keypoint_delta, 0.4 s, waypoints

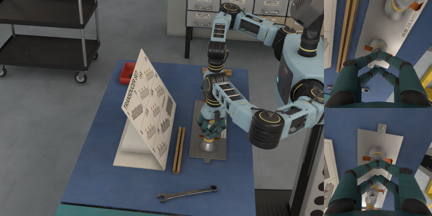R 228 1076 1607, 1 100 1, 100 -1 4, 2, tips 18 -9 129, 19 9 129, -19 5 128, -19 -6 128. L 201 1076 1369, -1 100 1, 97 1 26, 2, tips 20 10 129, 19 -8 129, -19 -5 127, -19 5 128. Base. Camera 1164, 1 58 82, 100 -2 0

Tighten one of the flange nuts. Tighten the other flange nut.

R499504500503499499494500497t500512495i500480489m500484491r500516491 L482505503493499480511499515t498489495i500518491m500514492r500486492 B500500500
